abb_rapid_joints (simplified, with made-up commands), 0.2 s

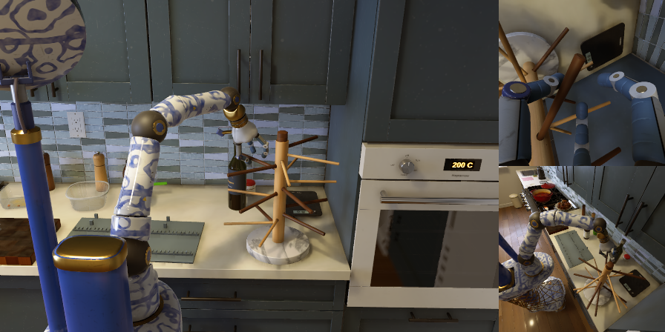R joints 2 26 -37 71 11 60 10, 580 -299 303, 33 -33 -88, 61 -64 47, 47, tips 0 -32 146, 27 16 147, -27 15 147. Torso joints 575. Base. Camera -969 -372 906, 92 5 -38, 6 -100 1
MoveAbsJ [2.2,25.9,-36.9,71.5,10.9,59.9,10.1], v10, fine, tool0;
g_MoveTo 46.7;
Set_thumb [0.0,-31.9,146.4];
Set_index [27.1,15.9,146.8];
Set_middle [-26.6,15.5,146.6];
Set_torso [575.1];
Set_base [0.0,0.0,0.0];

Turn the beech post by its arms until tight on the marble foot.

MoveAbsJ [1.9,27.7,-37.9,69.2,10.4,60.7,13.6], v50, fine, tool0;
g_MoveTo 45.8;
Set_thumb [0.0,-30.5,147.0];
Set_index [27.5,16.1,146.9];
Set_middle [-26.2,15.1,146.5];
